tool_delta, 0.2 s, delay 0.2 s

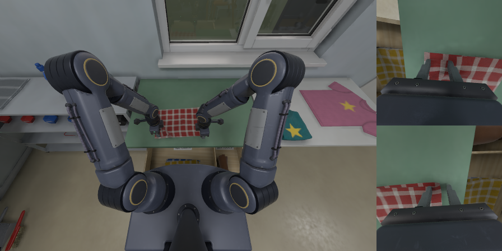R 90 699 340, 6 100 1, 7 0 -100, 36. L -186 706 356, 0 100 -2, -7 2 100, 42. Base. Head 0 60. Camera 1481, 0 87 50, 100 0 0

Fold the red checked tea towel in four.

R501501480500499500503 L501498482501500500499 B500500500
